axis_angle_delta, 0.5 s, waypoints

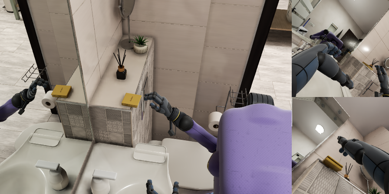R 523 -236 1138, 100 -4 0, 0 0 100, 0, tips 59 81 68, 26 79 102, 7 79 102. L 400 104 1076, 33 -95 0, -92 -32 -24, 83, tips 17 11 104, 26 -92 107, 7 -92 107. Camera 364 656 1985, 13 -73 -67, -98 -18 0

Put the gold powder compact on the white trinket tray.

right position: 0.0 0.0 0.0; rotation: 0.89 0.46 -0.06 0.1; gripper: 6.0; thumb: -2.2 -7.7 3.7; index: 0.0 0.9 0.4; middle: 0.0 1.2 0.4
left position: 0.0 0.0 0.0; rotation: 0.11 -0.99 0.03 0.5
